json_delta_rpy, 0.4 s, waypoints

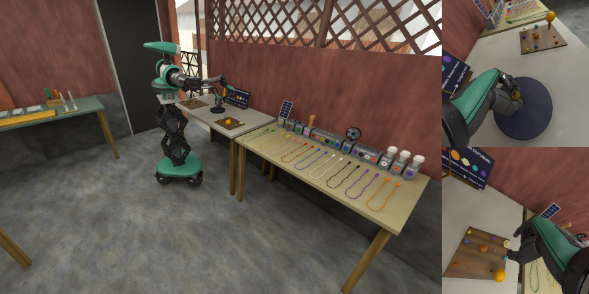R 500 -316 1071, 0 0 -100, 100 2 0, 20, tips 15 22 125, 15 72 125, 6 43 74, -10 40 66, -22 39 60. L 525 61 868, -30 -18 -94, -53 85 0, 18, tips 16 -30 124, 24 -62 125, 6 -65 125, -10 -43 56, -22 -42 50. Base. Camera -320 -1976 1659, 34 78 -53, 92 -40 -1

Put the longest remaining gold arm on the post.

{"right": {"position": {"x": 0.2, "y": 0.2, "z": 0.1}, "thumb": {"thumb_x": 0.2, "thumb_y": 0.5, "thumb_z": 0.0}, "index": {"index_x": 0.0, "index_y": 0.4, "index_z": 0.3}, "middle": {"middle_x": 0.0, "middle_y": 0.1, "middle_z": 0.5}, "ring": {"ring_x": -0.1, "ring_y": 0.2, "ring_z": -0.3}, "little": {"little_x": 0.5, "little_y": 0.0, "little_z": -0.5}}, "left": {"position": {"x": 0.1, "y": 0.0, "z": 19.2}, "rotation": {"roll": 0.1, "pitch": 0.0, "yaw": 0.0}, "grip": 0.26, "thumb": {"thumb_x": 0.0, "thumb_y": 2.5, "thumb_z": 0.0}, "index": {"index_x": -0.4, "index_y": -3.8, "index_z": -0.1}, "middle": {"middle_x": 0.0, "middle_y": -3.0, "middle_z": -0.2}, "ring": {"ring_x": -0.3, "ring_y": 0.7, "ring_z": 0.3}, "little": {"little_x": 0.5, "little_y": 0.0, "little_z": 0.4}}, "base": {"forward": 0.1, "left": 0.1, "turn_left": 0.0}}
